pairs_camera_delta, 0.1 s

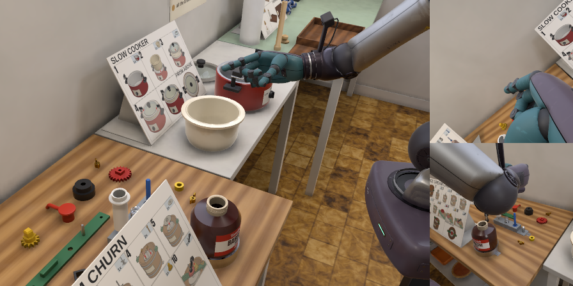R 63 -147 927, -76 44 -47, -64 -38 67, 72, tips 15 -12 123, 15 105 124, 6 44 79, -10 40 71, -21 38 66. Base. Camera 795, 7 -82 -56

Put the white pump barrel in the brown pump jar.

position x=-1 y=+0 z=+0 grip=-1 thumb thumb_x=+0 thumb_y=+0 thumb_z=+0 index index_x=+0 index_y=-1 index_z=+0 middle middle_x=+0 middle_y=-1 middle_z=-3 ring ring_x=+0 ring_y=+1 ring_z=-5 little little_x=+0 little_y=+1 little_z=-6
